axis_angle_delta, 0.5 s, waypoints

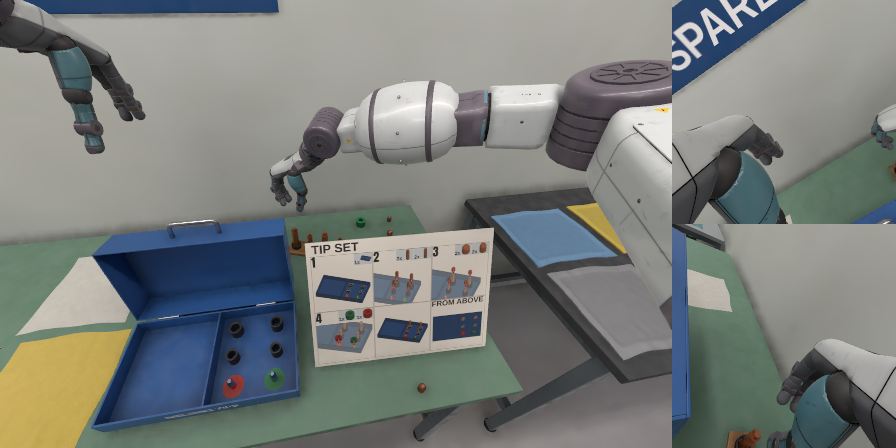R 797 9 207, 0 -1 -100, 70 71 -1, 35, tips 21 30 153, 30 86 155, 6 86 154. L 693 282 486, 0 0 -100, -100 0 0, 119, tips 22 14 152, 30 -130 154, 6 -130 154. Base. Head -10 42. Camera 198 -14 649, 73 -13 -67, -17 -98 0

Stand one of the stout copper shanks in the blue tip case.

right position: 0.7 0.8 -12.0; rotation: 0.43 -0.35 0.83 0.9; gripper: 3.5; thumb: 0.0 0.0 0.0; index: 0.0 0.0 0.0; middle: 0.0 0.0 0.0
left position: 0.0 0.0 0.0
base: 0.0 0.0 0.0
